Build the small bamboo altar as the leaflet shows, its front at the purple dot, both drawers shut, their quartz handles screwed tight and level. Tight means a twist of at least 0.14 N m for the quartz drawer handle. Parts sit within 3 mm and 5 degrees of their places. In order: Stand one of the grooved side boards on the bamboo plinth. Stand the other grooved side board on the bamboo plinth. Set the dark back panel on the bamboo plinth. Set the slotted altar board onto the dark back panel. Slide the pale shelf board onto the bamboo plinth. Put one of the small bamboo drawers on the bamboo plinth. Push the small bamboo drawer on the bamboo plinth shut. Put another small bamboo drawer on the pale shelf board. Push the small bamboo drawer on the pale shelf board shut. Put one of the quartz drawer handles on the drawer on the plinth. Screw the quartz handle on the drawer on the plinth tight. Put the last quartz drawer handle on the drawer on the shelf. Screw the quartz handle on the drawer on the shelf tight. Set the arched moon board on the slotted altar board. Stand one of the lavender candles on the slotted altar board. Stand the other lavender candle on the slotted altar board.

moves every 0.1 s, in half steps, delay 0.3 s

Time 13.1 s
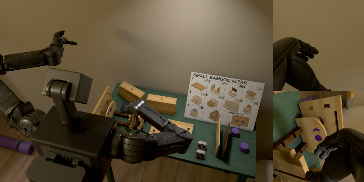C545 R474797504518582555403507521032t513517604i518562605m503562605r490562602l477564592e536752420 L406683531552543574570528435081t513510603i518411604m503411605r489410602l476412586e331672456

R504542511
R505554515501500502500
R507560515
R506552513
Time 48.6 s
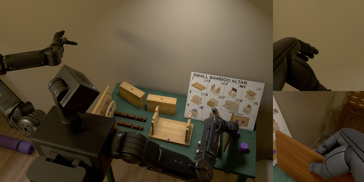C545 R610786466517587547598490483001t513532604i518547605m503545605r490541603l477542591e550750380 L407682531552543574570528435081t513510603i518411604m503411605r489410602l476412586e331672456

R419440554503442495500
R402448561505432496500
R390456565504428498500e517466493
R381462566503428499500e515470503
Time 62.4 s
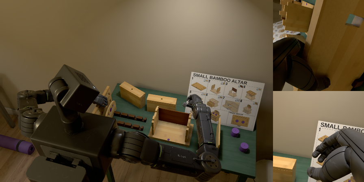C545 R556772495459578547548475584018t513524604i518555606m503555606r489555602l477557591e555741380 L429806529515587548409493541021t512477605i518445605m503444605r490446602l477442592e350736476

Lt500500499i500500499m500504501r500505500l500506500
Lt500500499i500499499m500504500r500506500l500506500
Li500499500m500505500r500501500l500506500
Li500498501m500506500
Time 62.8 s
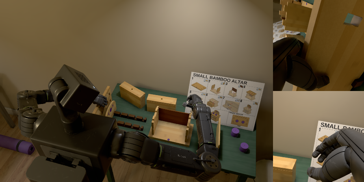C545 R556772495459578547548475584018t513524604i518555606m503555606r489555602l477557591e555741380 L429806529515587548409493541014t512475605i518448606m503449605r489452603l477450592e350736476

Lt501491498i500502499m500502499r500501499l500499500
Lt503474490i499511495m500505496r500503498
Lt505461479i499519491m501510493r501505498
Lt506460476i499519491m501513492r501507497
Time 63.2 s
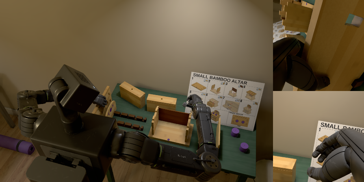C545 R556772495459578547548475584018t513524604i518555606m503555606r489555602l477557591e555741380 L429806529515587548409493541014t513477605i518447605m503452606r489453603l477455592e350736476

R494496498499502502500 L499492497t505461477m501514493
R488494499497504508500 L499482497
R475492497492508519500t500496500i500504500m500504500r500504500l500504500 L499466497r501507497
R457490495486512531500 L498444499
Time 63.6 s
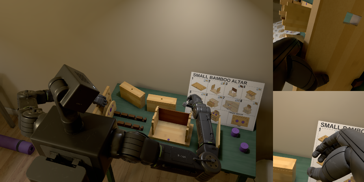C545 R556771495459578547549475584018t513524604i518555606m503555606r489555602l477557591e555741380 L429806529515587548409493541010t514473604i520450604m503452605r489453602l477452592e350736476

R439494490479514544500t500495500i500504500m500505500r500505500l500505500 L491426496501502496500
R423500481479516556500t500494500i500506500m500506500r500506500l500506500 L474412492500502493500
R413510471478514563500 L465400481497508486500
R406520464481512567500 L461384465496514481500
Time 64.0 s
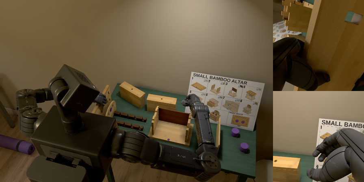C545 R551770495451575545555487582025t513521604i518558606m503558606r489559602l477560591e554742381 L429799529515587548409493541010t515473604i521450604m503452605r489454602l477452592e347732477

R403528457483508571500 L480380445493524475500
R401538453484506572500t500499500 L512388426487534474500
R402544452486506573500 L549408412482540473500t501461477i495520491r501507497
R402548452489504572500 L578432405477542474500
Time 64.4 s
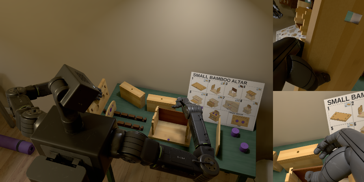C545 R532773489426554541560525576035t513516604i518564606m503564606r489564602l477565592e552745377 L424779524528585545412503548010t516473604i521450604m503452605r489454602l477452592e337726471

R405550451490504574500 L595454401475540473500
R404552453493502573500 L604472399472538471500e553534529
R405552454493502573500 L602486402472532471500
R404552456496502573500 L593496408473526469500
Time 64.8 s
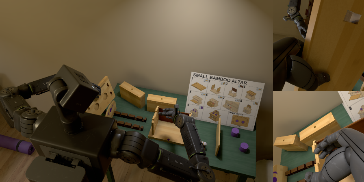C545 R516779482412524541547551572036t513515604i518564606m503564606r489564602l477565591e546753371 L433766510547584528426520564010t516473604i520450605m503452605r489455602l477452592e338726472

R405550461496502573500 L578504423478518472500
R408548468498502574500 L558506441483512476500
R411546475500500573500 L536504462490508483500t500462477i497521490
R415542482502500574500 L516500480494504491500
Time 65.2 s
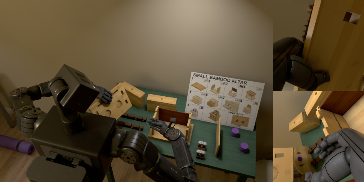C545 R497788474412480542516571568036t513515604i518564606m503564606r489564602l477565591e531766365 L453764491565576503446545571009t516473604i520450605m503452605r489455602l477452592e348734476

R419538490503500573500
R424532501504500571500
R434524511507500568500
R445514520508500562500 Lt499463478m501514492r501505498
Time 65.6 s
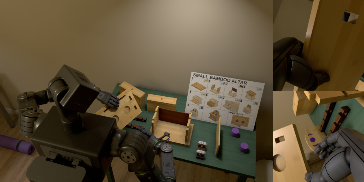C545 R485794470427446542487572569036t513515604i518564606m503564606r489564602l477565591e509778365 L458765486570571497451551571009t515472604i517449605m503452605r489455602l477452592e351739476

R459508520507498549500 L499498497
R473502518506498533500
R485500511504500519500
hold
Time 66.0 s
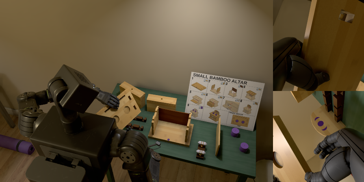C545 R474797473455420539460558571036t513515604i518564606m503564606r489564602l477565591e493782374 L458765486570571497451552570009t515472604i516449605m503452605r489455602l477452592e351739476

R498498499501500503500 Lt498463478i501522489
hold
hold
hold
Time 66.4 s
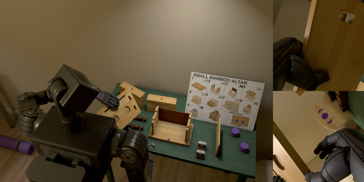C545 R472798475465414537453551572036t513515604i518564606m503564606r489564602l477565591e490783378 L458765486570571497451552570009t515472604i516449605m502452605r489455602l477452592e351739476

hold
hold
R502500497 Lt498464479
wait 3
R499496497499496502500
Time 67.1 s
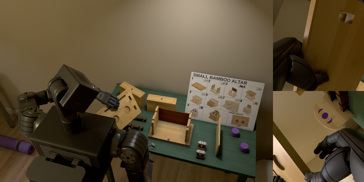C545 R472798475465414537453551572036t513515604i518564606m503564606r489564602l477565591e490783378 L458765486570571497451552570009t513472604i515449605m502452605r489455602l477452592e351739476

R498494499497494501500
R498490499494492501500 Lt497464479
R501490498494490501500
R501490498493490503500
